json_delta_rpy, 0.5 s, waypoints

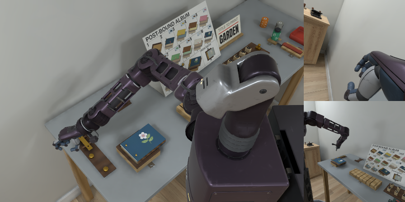R 523 -282 908, 24 26 -94, 97 1 25, 16, tips 14 19 91, 14 59 92, 5 37 63, -8 34 56, -18 33 50. Base. Camera 214 313 1895, -1 -64 -77, -100 2 0

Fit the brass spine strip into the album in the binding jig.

{"arm": {"position": {"x": -24.5, "y": -74.6, "z": -47.2}, "rotation": {"roll": -13.0, "pitch": 5.7, "yaw": 28.0}, "thumb": {"thumb_x": 0.0, "thumb_y": -0.1, "thumb_z": 0.0}, "index": {"index_x": 0.0, "index_y": -0.1, "index_z": 0.0}, "middle": {"middle_x": 0.0, "middle_y": 0.0, "middle_z": 0.1}, "ring": {"ring_x": -0.1, "ring_y": -0.7, "ring_z": -0.5}, "little": {"little_x": 0.2, "little_y": 0.0, "little_z": 0.1}}}
